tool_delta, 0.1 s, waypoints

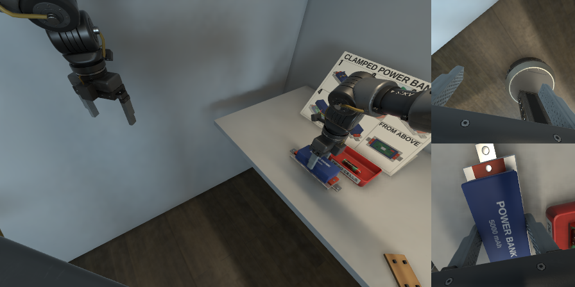R 357 541 441, 0 100 0, 86 0 51, 60. L -283 336 434, 0 100 0, 96 0 -29, 110. Camera 583, 0 72 70, 100 0 0

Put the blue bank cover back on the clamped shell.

R500500499500500501515 L500499500
